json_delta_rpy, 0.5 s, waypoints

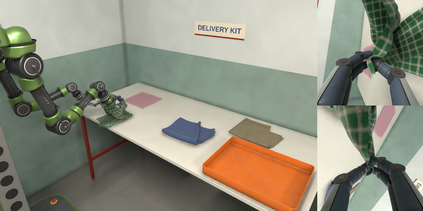R 669 -151 989, 87 8 -49, 37 54 75, 0, tips 0 -4 145, 12 4 146, -12 3 147. L 641 69 947, 82 -49 -30, -34 0 -94, 0, tips 0 3 145, 12 -4 147, -12 -4 147. Base. Camera -308 -1394 1704, 67 61 -43, 67 -74 -2

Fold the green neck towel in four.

{"right": {"position": {"x": 18.1, "y": -19.3, "z": 42.4}, "rotation": {"roll": 15.2, "pitch": -0.7, "yaw": -10.3}, "thumb": {"thumb_x": 0.0, "thumb_y": 26.0, "thumb_z": -16.8}, "index": {"index_x": 0.0, "index_y": -20.9, "index_z": -11.2}, "middle": {"middle_x": 0.0, "middle_y": -22.5, "middle_z": -12.3}}, "left": {"position": {"x": 39.4, "y": 29.6, "z": 68.4}, "rotation": {"roll": -0.9, "pitch": 2.2, "yaw": -1.6}, "thumb": {"thumb_x": 0.0, "thumb_y": -26.9, "thumb_z": -17.4}, "index": {"index_x": 0.0, "index_y": 23.1, "index_z": -13.1}, "middle": {"middle_x": 0.0, "middle_y": 22.9, "middle_z": -12.7}}}
